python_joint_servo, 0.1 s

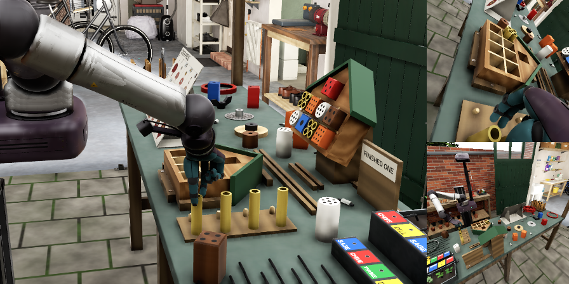R joints 92 71 66 112 -37 47 -81, 377 -156 99, 0 0 -100, 39 92 0, 29, tips 15 25 125, 24 69 125, 6 68 125, -10 40 66, -21 39 60. Torso joints 784. Base. Camera 158 -1192 561, 23 92 -31, 97 -23 2
arm.servo_j([1.612, 1.237, 1.150, 1.946, -0.644, 0.816, -1.408])
arm.gripper.move(0.029)
arm.move_thumb(0.015, 0.025, 0.125)
arm.move_index(0.024, 0.069, 0.125)
arm.move_middle(0.006, 0.068, 0.125)
arm.move_ring(-0.010, 0.040, 0.066)
arm.move_little(-0.021, 0.039, 0.060)
torso.move(0.784)
base.move(0.000, 0.000, 0.000)

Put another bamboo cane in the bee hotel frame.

arm.servo_j([1.610, 1.242, 1.143, 1.946, -0.649, 0.811, -1.411])
arm.gripper.move(0.019)
arm.move_thumb(0.015, 0.031, 0.125)
arm.move_index(0.024, 0.064, 0.125)
arm.move_middle(0.006, 0.063, 0.125)
arm.move_little(-0.022, 0.040, 0.059)
